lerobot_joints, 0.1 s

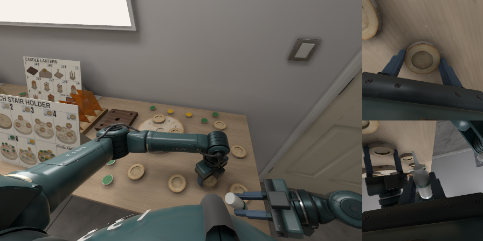R joints 30 79 -65 136 115 -32 -69, 258 -112 124, 0 86 -50, -100 -1 0, 28. L joints 59 9 -85 94 -120 91 128, 371 -38 16, 0 -1 -100, 71 -71 0, 69. Torso joints 426. Base. Head 12 42. Camera 111 17 540, 72 15 -67, 20 -98 0
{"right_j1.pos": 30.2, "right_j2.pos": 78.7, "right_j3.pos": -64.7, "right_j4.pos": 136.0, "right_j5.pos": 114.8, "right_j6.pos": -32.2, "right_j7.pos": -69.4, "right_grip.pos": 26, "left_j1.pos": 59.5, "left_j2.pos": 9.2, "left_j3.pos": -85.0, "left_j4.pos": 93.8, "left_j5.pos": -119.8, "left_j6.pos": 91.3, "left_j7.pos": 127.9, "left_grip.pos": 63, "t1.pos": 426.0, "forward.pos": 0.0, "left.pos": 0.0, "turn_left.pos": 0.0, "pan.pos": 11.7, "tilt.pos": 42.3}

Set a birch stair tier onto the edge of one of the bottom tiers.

{"right_j1.pos": 30.2, "right_j2.pos": 78.7, "right_j3.pos": -64.7, "right_j4.pos": 136.0, "right_j5.pos": 114.7, "right_j6.pos": -32.2, "right_j7.pos": -69.5, "right_grip.pos": 0, "left_j1.pos": 60.6, "left_j2.pos": 9.7, "left_j3.pos": -83.9, "left_j4.pos": 95.5, "left_j5.pos": -118.5, "left_j6.pos": 92.9, "left_j7.pos": 128.4, "left_grip.pos": 50, "t1.pos": 426.1, "forward.pos": 0.0, "left.pos": 0.2, "turn_left.pos": 0.0, "pan.pos": 11.7, "tilt.pos": 42.3}
